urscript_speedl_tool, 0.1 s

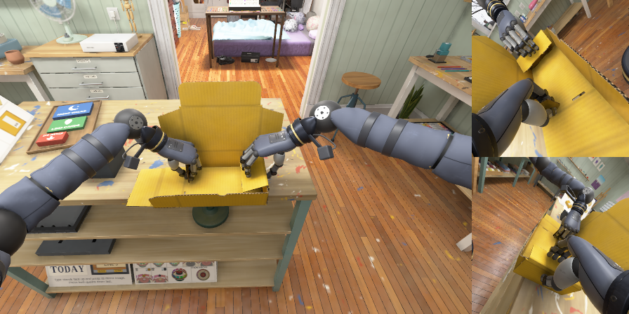R 64 438 424, -19 98 1, -98 -19 1, 41, tips 14 20 125, 21 75 126, 4 76 125, -13 77 122, -27 78 110. L -144 488 462, 1 99 12, -100 2 -4, 0, tips 16 -41 122, 21 -53 125, 4 -51 123, -12 -49 121, -24 -49 108. Base. Head -1 42. Camera 506, 0 66 75, 100 0 0

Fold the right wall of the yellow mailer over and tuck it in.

speedl(in_tool([0.000, 0.000, 0.000, 0.00, 0.00, 0.00]), a=5) # right
rq_move(152) # right
set_thumb([0.000, 0.000, 0.000]) # right
set_index([0.000, 0.000, 0.000]) # right
set_middle([0.000, 0.000, 0.000]) # right
set_ring([0.000, 0.000, 0.000]) # right
set_little([0.000, 0.000, 0.000]) # right
speedl(in_tool([0.000, 0.000, 0.000, 0.00, 0.00, 0.00]), a=5) # left
rq_move(255) # left
set_thumb([0.000, 0.000, 0.000]) # left
set_index([0.000, 0.000, 0.000]) # left
set_middle([0.000, 0.000, 0.000]) # left
set_ring([0.000, 0.000, 0.000]) # left
set_little([0.000, 0.000, 0.000]) # left
set_base([0.000, 0.000, 0.00])
set_head([0.00, 0.00])
